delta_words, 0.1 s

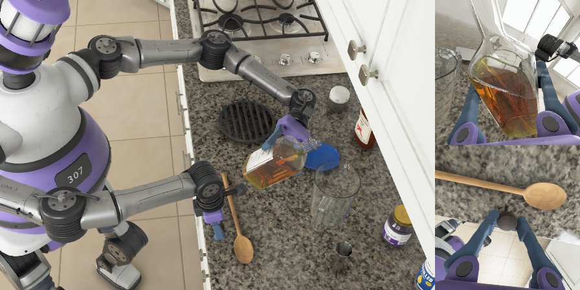R 26 1220 783, 17 98 3, 13 0 -99, 34. L 192 1091 909, -34 2 -94, -75 -60 26, 98. Camera 2171, 2 75 66, 100 -2 0

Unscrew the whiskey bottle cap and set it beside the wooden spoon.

R right 1 down 12 tipaway 0 close 10 L right 7 up 3 near 2 tipleft 3 close 9
